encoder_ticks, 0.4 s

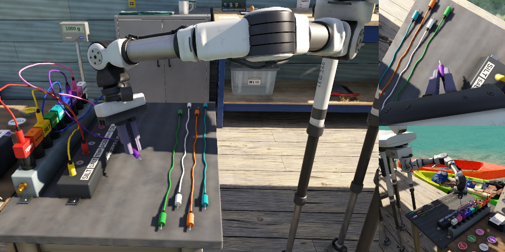R joints -35 102 104 83 -96 -96 21, 796 22 75, -13 32 -94, 91 41 0, 13. Torso joints 629. Base. Camera 862 699 479, -26 -85 -46, -95 30 -1
1650,3204,3233,2987,955,951,2287,13,629,0,0,2048

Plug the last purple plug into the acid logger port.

1524,3190,3121,3076,908,1078,2166,7,627,0,0,2048
